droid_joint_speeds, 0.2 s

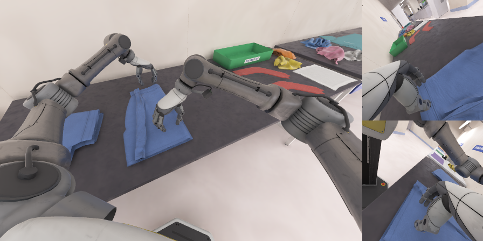R joints 81 15 -59 96 106 -77 -41, 457 193 84, 1 -1 -100, -71 71 -1, 45, tips 14 20 134, 25 82 135, 6 82 135, -11 82 132. L joints 49 63 -25 81 90 -76 -25, 714 441 83, -1 -1 -100, -71 70 0, 46, tips 14 -20 134, 25 -82 136, 6 -81 136, -11 -82 131. Torso joints 586. Base. Head 20 46. Camera 131 31 486, 65 24 -72, 34 -94 0

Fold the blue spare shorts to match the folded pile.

[-0.01, 0.20, 0.02, 0.00, 0.13, -0.06, -0.16, 0.56, 0.000, 0.000, 0.000, 0.000, 0.000, 0.000, 0.000, 0.000, 0.000, 0.000, 0.000, 0.000, 0.27, -0.19, -0.10, -0.44, -0.06, -0.07, -0.19, 0.56, 0.000, 0.000, 0.000, 0.000, 0.000, 0.000, 0.000, 0.000, 0.000, 0.000, 0.000, 0.000, -0.005, 0.000, 0.000, 0.00, 0.00, 0.00]
